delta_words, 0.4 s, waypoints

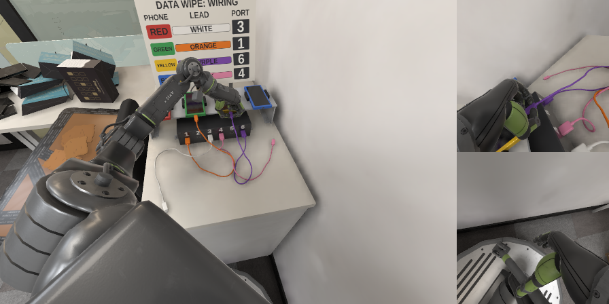R 191 1023 -190, -39 81 44, 71 57 -42, 96, tips 15 -12 123, 21 106 124, 4 106 125, -13 107 122, -28 104 102. L 14 449 544, 13 99 4, -99 13 -8, 1, tips 18 -35 105, 19 -57 108, 6 -45 63, -10 -43 56, -22 -42 51. Base. Head 37 50. Camera 1434, 0 77 64, 100 0 0

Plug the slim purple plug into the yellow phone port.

R right 0t500500500i500500500r500500500 L down 2 away 2 close 1t501484492i504518487m500501501r500501500l501501501 B500500500
